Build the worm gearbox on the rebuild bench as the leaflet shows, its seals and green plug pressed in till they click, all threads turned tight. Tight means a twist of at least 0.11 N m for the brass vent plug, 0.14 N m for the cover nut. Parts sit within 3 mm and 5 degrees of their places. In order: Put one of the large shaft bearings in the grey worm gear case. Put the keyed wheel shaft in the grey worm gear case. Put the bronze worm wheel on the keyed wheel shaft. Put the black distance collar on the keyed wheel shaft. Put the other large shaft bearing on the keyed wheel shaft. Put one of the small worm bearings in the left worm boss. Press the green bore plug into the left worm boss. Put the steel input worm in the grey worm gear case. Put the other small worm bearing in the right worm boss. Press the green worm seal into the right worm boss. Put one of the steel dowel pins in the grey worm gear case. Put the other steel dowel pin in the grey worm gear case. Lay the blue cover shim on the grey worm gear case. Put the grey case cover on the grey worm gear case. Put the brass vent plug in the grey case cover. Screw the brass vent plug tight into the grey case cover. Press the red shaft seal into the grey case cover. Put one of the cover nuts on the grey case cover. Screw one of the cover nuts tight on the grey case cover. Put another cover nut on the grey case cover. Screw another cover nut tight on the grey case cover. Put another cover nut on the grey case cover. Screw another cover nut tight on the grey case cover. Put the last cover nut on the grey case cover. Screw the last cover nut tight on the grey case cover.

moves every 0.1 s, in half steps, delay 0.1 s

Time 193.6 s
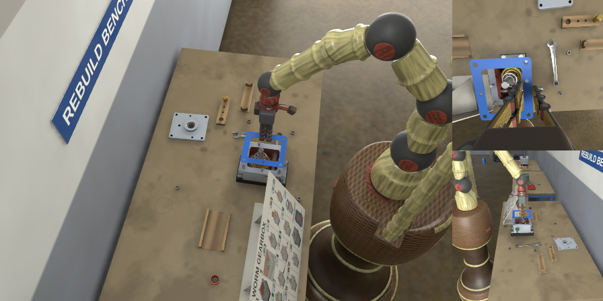C558 R525814467500600500519500598021e590668433

R503498501
hold
hold
hold
R503520501
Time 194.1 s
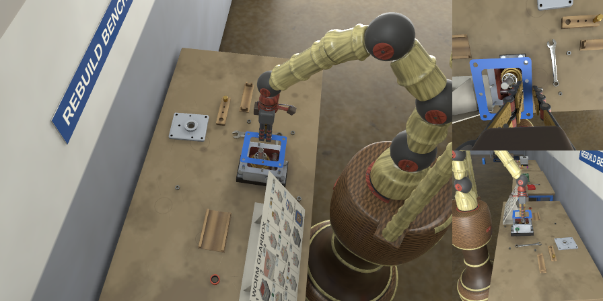C558 R524815467500600500519500598021e589669433

R503542501503500501500
R503548501
R502536499
R504526498
R504518500
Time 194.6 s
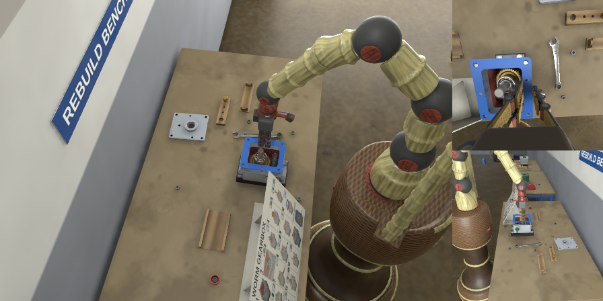C558 R524825467500600501519499598021e584673436

R504516500
R503516501
R501516502
R503514501
R503506501
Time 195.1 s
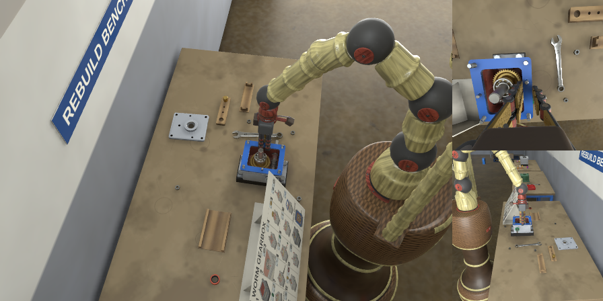C558 R524830467500600501518499598021e581675437

R503502501
hold
hold
R503502501500500500510
R503502501500502500508
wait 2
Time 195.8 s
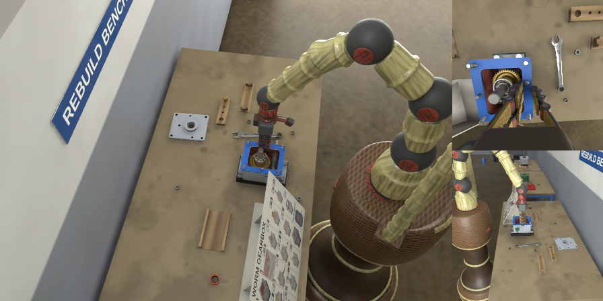C558 R524830467500600501518499598021e580676438

hold
R503496501501500502500
hold
hold
hold
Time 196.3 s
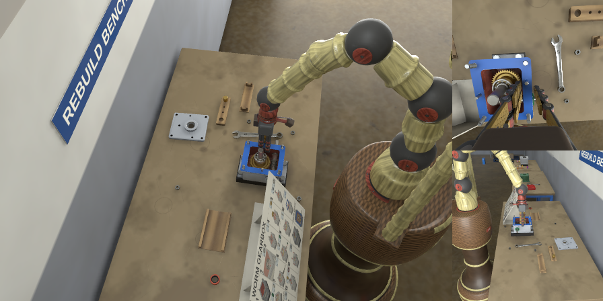C558 R524831467499600502519498598029e580676438

hold
R503474501
R503450501
R504432500
R506424499
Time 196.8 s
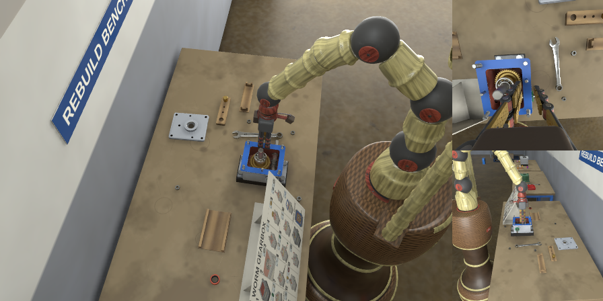C558 R524824467499600502519498598029e583673436

R503404501
R502390499
R502382499
R503380501
R503384501
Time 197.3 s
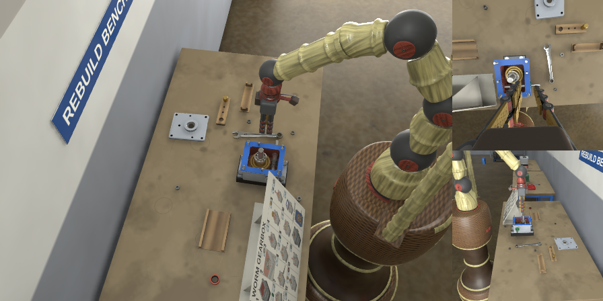C558 R525797467499600502519498598029e598663429

R503396501
R503428501
R501462502
R501512502
R503552501
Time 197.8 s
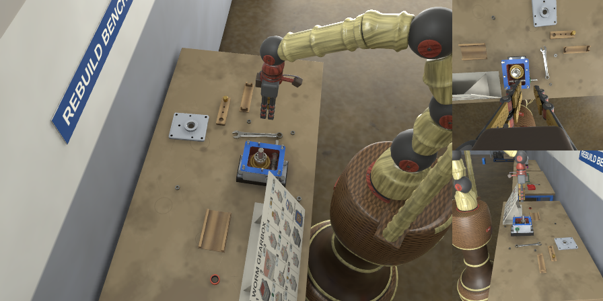C558 R524778467499600502519498598029e608658424

R504586500
R503598501
R503588501
R503564501
R504532500
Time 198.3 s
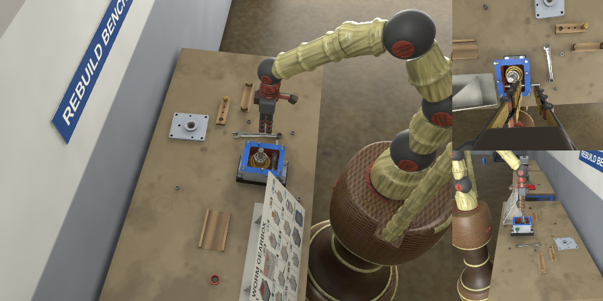C558 R524801467500600501519499598029e598663429

R506508499
hold
hold
hold
R501498502
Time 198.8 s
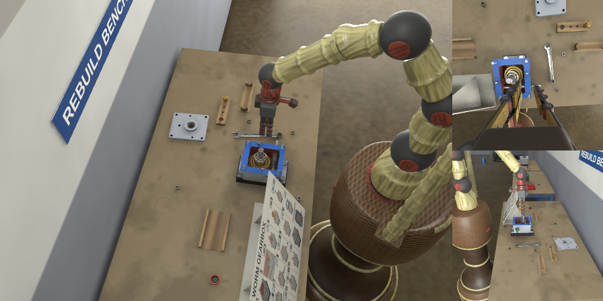C558 R525804467499600502519498598029e596664430

B501496500
B506486500
B511472500
B516459501
B519451501
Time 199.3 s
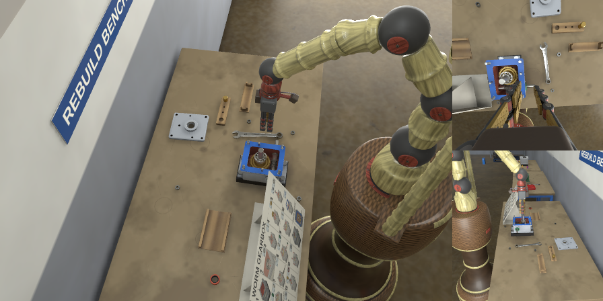C558 R526804474500600502519498598029e597664437

B520450500
B518454500
B515462500
B510475500
hold
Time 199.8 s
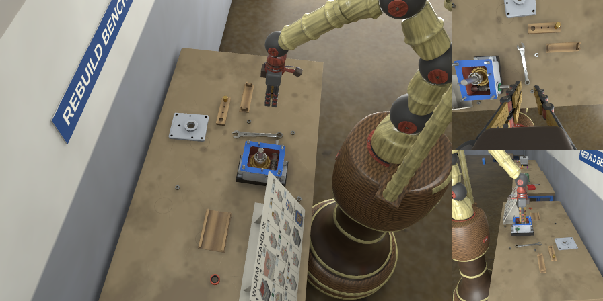C558 R532804501499600501518499598029e602664462

hold
hold
hold
hold
hold
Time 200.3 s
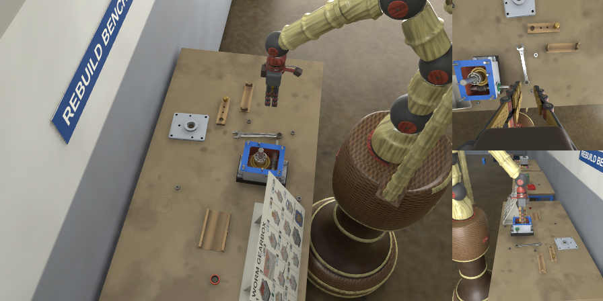C558 R531804501499600502518498598029e603664465

hold
hold
R502492499500502500540
R494468501500510500540
R479446504500518500540
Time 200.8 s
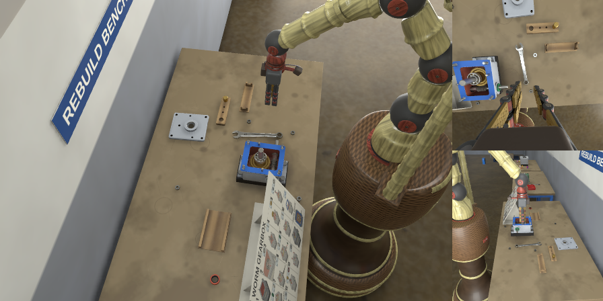C558 R531803501500600502520499598029e603664465

R449450505498528501540
R420476509498536501540
R396508512500542500534
R386534515500548500500
R388548514498554501500
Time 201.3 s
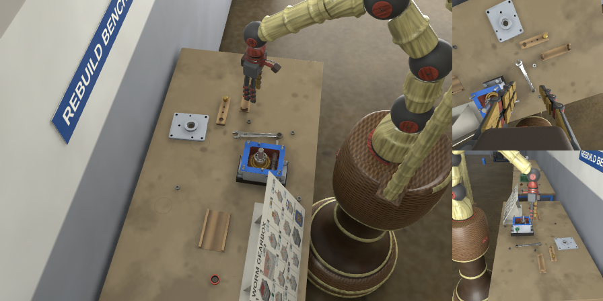C558 R511797504500600501550499587061e594667467

R394552513499556503500
R398556511500556504500
R398558511500556504500
R399564513500556504500
R399568513499556503500
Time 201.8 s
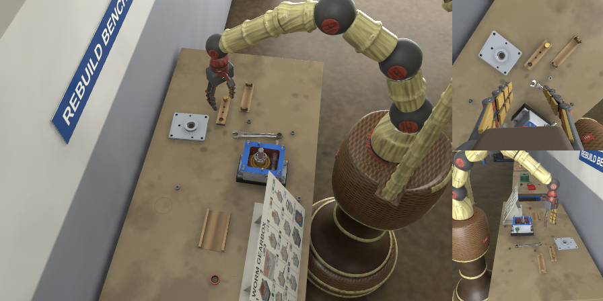C558 R481813507501600500587499550073e567685474

R401570512499554503500
R403574511500552504500
R409578510502550504500
R420580509502544504500
R443574506500534504500
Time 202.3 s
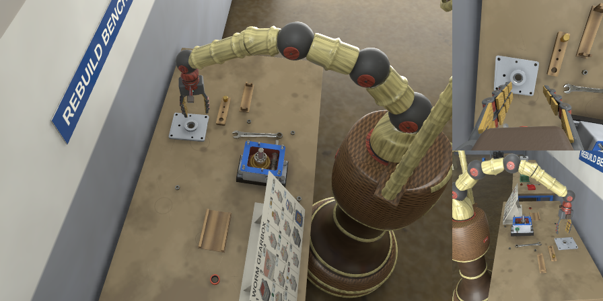C558 R454834510502600500600498503073e545713479

R467560505500524504500
R490530503500512504500
R501506502
hold
hold
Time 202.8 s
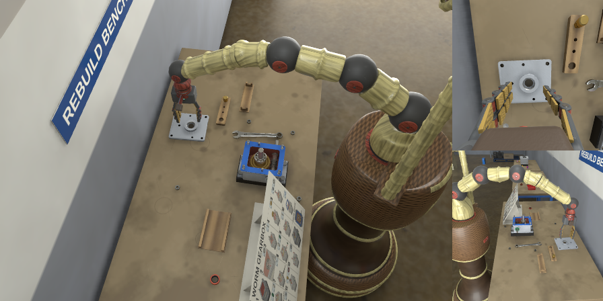C558 R448845511500600500599500488073e538728481

R503498501500500500500
hold
R504508500500502500496
R506526499
R507540501
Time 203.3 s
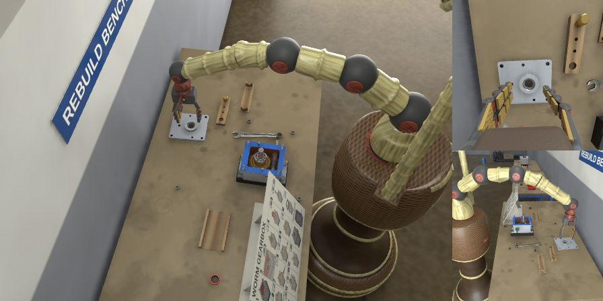C558 R448847511500600500599500487073e538728481

R507538501
R505530502
R504522500
R506514499
R504504500
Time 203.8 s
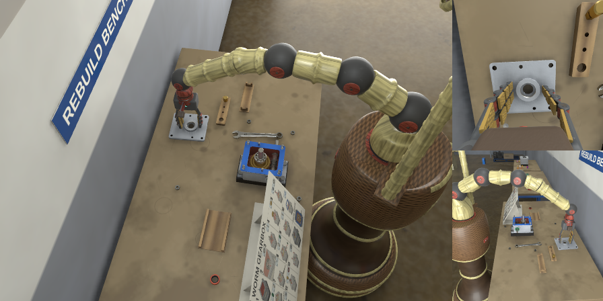C558 R448857511500600500599500487069e536735482

hold
R503496501500500500460
R503494501500500500460
R504496500500500500460
R504496500
hold
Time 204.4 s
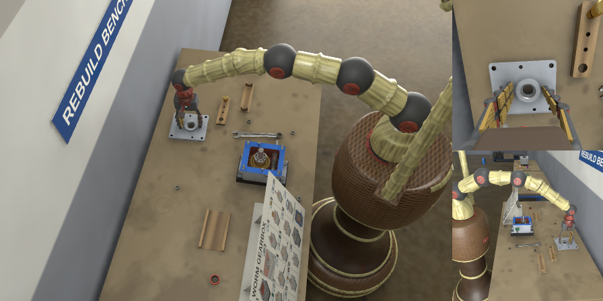C558 R449858511500600500599500487069e536735482

hold
hold
R503496501500500500460
R504496500500500500460
R502496499500500500490
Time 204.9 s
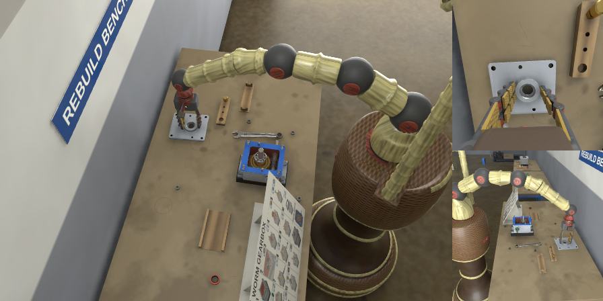C558 R449858511501600500599499487057e536735482

R502496499500500500490
R502496499500500500490
hold
hold
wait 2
R503474501499496503500
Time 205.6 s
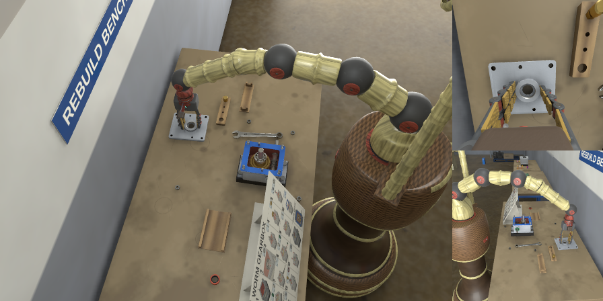C558 R449857511501600500599499487057e536736482

R506450499499486503500
R514414497501462502500
R526390494501438502500
R546378488499420503500
R563386486499412503500
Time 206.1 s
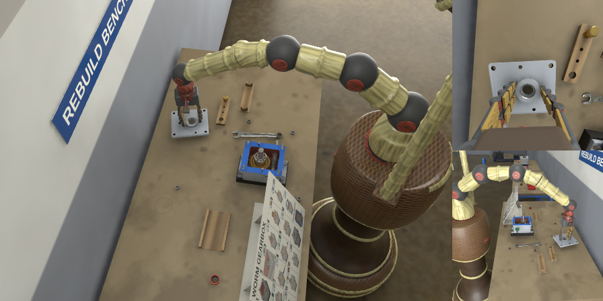C558 R451846510501600500599499515057e540723480

R572402484501406502500
R580420480502400499500
R581430479499398498500
R583434478499400498500
R586438479500400500500
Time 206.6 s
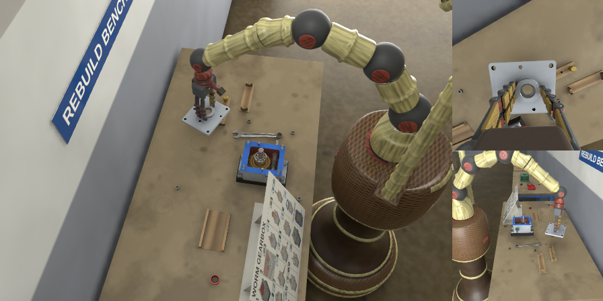C558 R471824505500600500547500588057e556697476

R589442477500398500500
R591446477500398500500
R593448476500400500500
R597450474499400498500
R599454475499402498500
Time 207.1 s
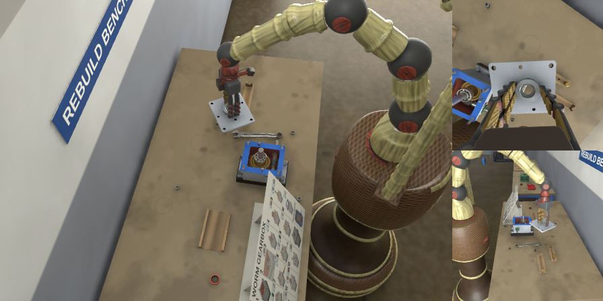C558 R494813498499600501454499589057e576678469

R599464475499410498500
R596476477499420498500
R572500484499438498500
R545516491499456498500
R519512497501478497500
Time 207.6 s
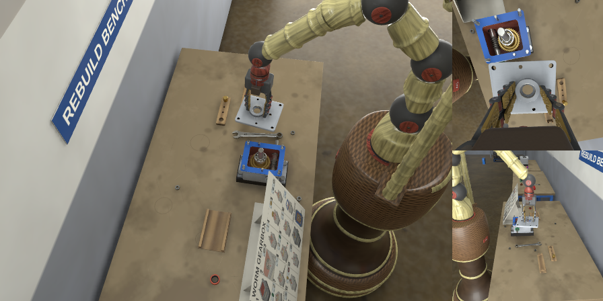C558 R519808492499600500404499529057e594668464

hold
R500486500500500500500
hold
hold
hold
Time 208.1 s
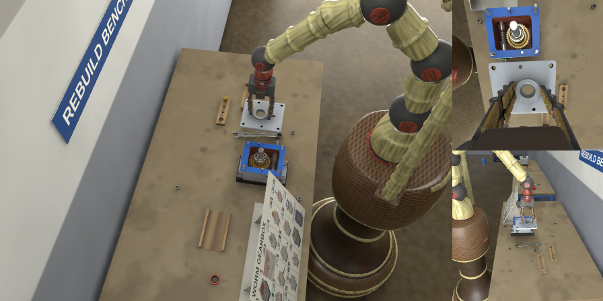C558 R521812491499600500402499519057e593669464

hold
R503488501
hold
hold
R505458488
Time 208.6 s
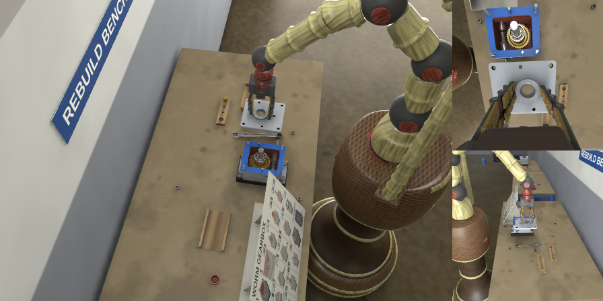C558 R521811491499600500402499519057e594669464

R504434471
R502430441
R503450413
R501470399
R499488395499498498500
